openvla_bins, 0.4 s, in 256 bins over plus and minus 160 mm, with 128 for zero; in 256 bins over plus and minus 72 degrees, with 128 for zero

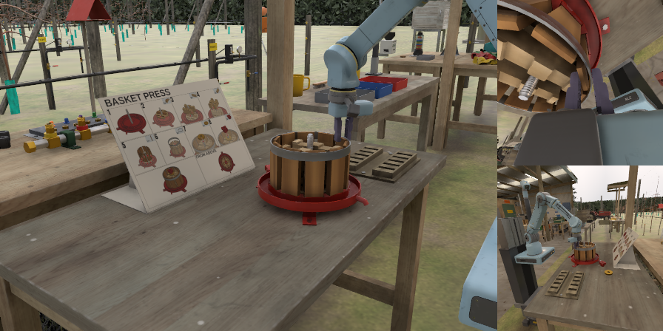R 230 -73 1125, 0 95 32, 95 -10 28, 16. Base. Camera 1256, -1 -95 -32

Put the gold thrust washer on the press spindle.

127 126 127 128 128 128 85 128 128 128
